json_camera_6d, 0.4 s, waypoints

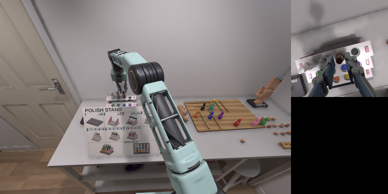R -163 -47 850, -1 62 79, 100 -3 3, 25. Base. Head -2 40. Camera 713, 0 -76 -65
{"arm": {"position": [-0.163, -0.047, 0.850], "rotation": [-0.041, -0.786, 0.617, 0.999, -0.028, 0.031], "gripper": 0.025}, "base": [0.000, 0.000, 0.000], "head": [-0.034, 0.703]}

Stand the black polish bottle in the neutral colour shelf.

{"arm": {"position": [-0.117, -0.064, 0.833], "rotation": [-0.042, -0.786, 0.617, 0.999, -0.028, 0.031], "gripper": 0.025}, "base": [0.000, 0.000, 0.000], "head": [-0.035, 0.704]}
